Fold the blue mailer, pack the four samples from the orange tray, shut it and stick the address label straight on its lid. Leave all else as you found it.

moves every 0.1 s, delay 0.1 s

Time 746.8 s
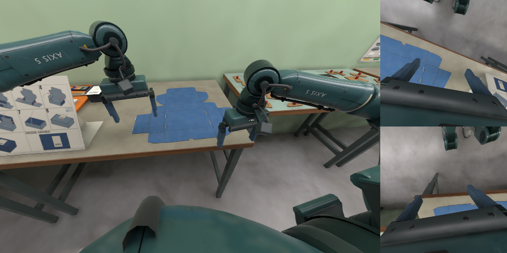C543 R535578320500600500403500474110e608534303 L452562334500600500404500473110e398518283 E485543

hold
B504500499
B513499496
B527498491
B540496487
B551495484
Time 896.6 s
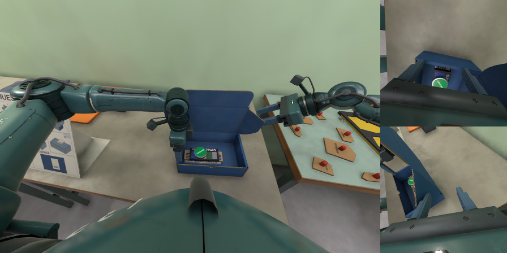C546 R559577341433565535545499589062e628539257 L488600323499600501506499600094e414539313 E504546

R465499505503479512500
R467499505503482511487
R469500504502484511500
R473501503502487511484e488510521
R478501502501491509500e490508516
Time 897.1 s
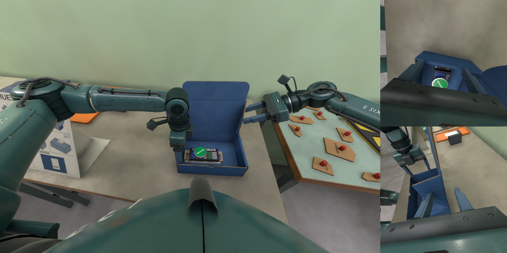C546 R544576342415550513515500599052e623545268 L488600323499600501506499600094e414539313 E504546

R483501502501495505483
R486502501
R489501501500500501482
R493501502
R497501503499500500483
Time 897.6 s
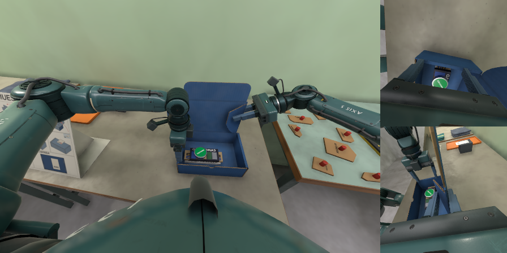C546 R536576342410542506506500600018e620547273 L488600323499600501506499600094e414539313 E504546

R499501504
R500501505
hold
hold
R500501503501502500500
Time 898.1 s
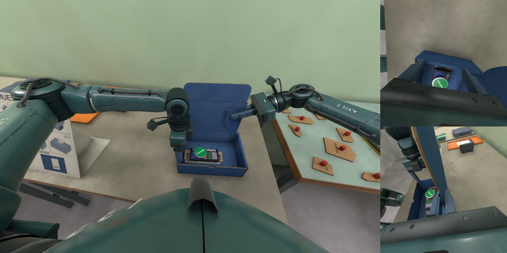C546 R535576343409542504504501600008e619548274 L488600323499600501506499600094e414539313 E504546

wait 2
L496495499499499499486
L492477500500498498472e487486496
L484469504502496493500
L476473508502494490470
L469481511502492487500
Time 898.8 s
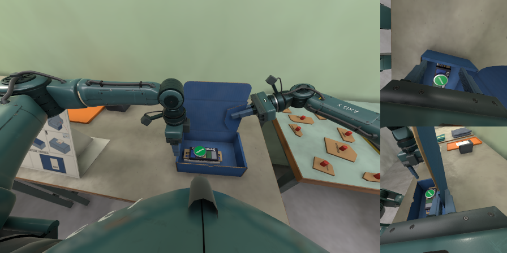C546 R535575343409542505505500600008e619548274 L483591324505600502502498600069e404534309 E504546

L468485513502491487473
L467487513503491486500
L469487515503491486479
L473488521503490483500
L479488530504488481493
